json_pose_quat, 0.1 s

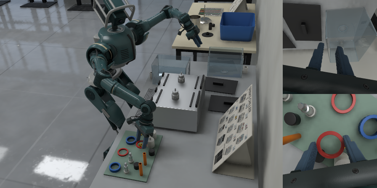R 517 -546 73, -14 -23 -96, -86 52 0, 55. L 480 340 245, 49 13 -86, -2 99 14, 26. Base. Camera 1187 -1541 1158, -45 70 -55, 86 50 -7
{"right": {"position": [0.517, -0.546, 0.073], "rotation": [0.119, 0.486, -0.863, 0.069], "gripper": 0.055}, "left": {"position": [0.480, 0.340, 0.245], "rotation": [0.252, 0.009, 0.965, 0.069], "gripper": 0.026}, "base": [0.000, 0.000, 0.000]}

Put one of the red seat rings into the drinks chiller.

{"right": {"position": [0.518, -0.500, 0.116], "rotation": [0.114, 0.550, -0.824, 0.076], "gripper": 0.045}, "left": {"position": [0.480, 0.341, 0.245]}}
